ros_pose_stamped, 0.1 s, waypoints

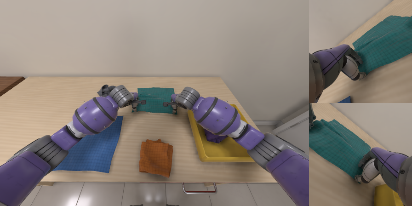R 555 -111 818, 1 0 -100, 100 0 1, 30, tips 15 24 124, 21 69 125, 4 69 125, -12 70 121. L 567 112 817, 2 0 -100, -100 0 -2, 31, tips 15 -24 124, 21 -70 125, 4 -70 125, -12 -70 122. Base. Head 0 48. Camera 171 0 1292, 67 0 -74, 0 -100 0
right_pose: {position: {x: 0.5548, y: -0.1113, z: 0.8180}, orientation: {x: 0.707, y: 0.708, z: 0.004, w: 0.007}}
right_gripper: {position: 0.0295}
right_thumb: {thumb_x: 0.0154, thumb_y: 0.0243, thumb_z: 0.1242}
right_index: {index_x: 0.0208, index_y: 0.0688, index_z: 0.1253}
right_middle: {middle_x: 0.0041, middle_y: 0.0689, middle_z: 0.1251}
right_ring: {ring_x: -0.0124, ring_y: 0.0700, ring_z: 0.1213}
left_pose: {position: {x: 0.5669, y: 0.1117, z: 0.8174}, orientation: {x: -0.707, y: 0.707, z: -0.008, w: 0.007}}
left_gripper: {position: 0.0305}
left_thumb: {thumb_x: 0.0149, thumb_y: -0.0243, thumb_z: 0.1241}
left_index: {index_x: 0.0209, index_y: -0.0697, index_z: 0.1253}
left_middle: {middle_x: 0.0041, middle_y: -0.0700, middle_z: 0.1249}
left_ring: {ring_x: -0.0125, ring_y: -0.0699, ring_z: 0.1217}
base: {forward: 0.0000, left: 0.0000, turn_left: 0.000}
head: {pan: 0.002, tilt: 0.837}

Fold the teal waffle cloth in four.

right_pose: {position: {x: 0.5540, y: -0.1114, z: 0.8122}, orientation: {x: 0.707, y: 0.707, z: 0.010, w: 0.013}}
right_gripper: {position: 0.0297}
right_thumb: {thumb_x: 0.0150, thumb_y: 0.0245, thumb_z: 0.1243}
right_index: {index_x: 0.0209, index_y: 0.0698, index_z: 0.1255}
right_middle: {middle_x: 0.0040, middle_y: 0.0696, middle_z: 0.1251}
right_ring: {ring_x: -0.0124, ring_y: 0.0712, ring_z: 0.1214}
left_pose: {position: {x: 0.5670, y: 0.1120, z: 0.8125}, orientation: {x: -0.706, y: 0.708, z: -0.004, w: 0.004}}
left_gripper: {position: 0.0306}
left_thumb: {thumb_x: 0.0150, thumb_y: -0.0242, thumb_z: 0.1241}
left_index: {index_x: 0.0208, index_y: -0.0698, index_z: 0.1252}
left_middle: {middle_x: 0.0041, middle_y: -0.0699, middle_z: 0.1250}
left_ring: {ring_x: -0.0125, ring_y: -0.0698, ring_z: 0.1217}
head: {pan: 0.004, tilt: 0.834}
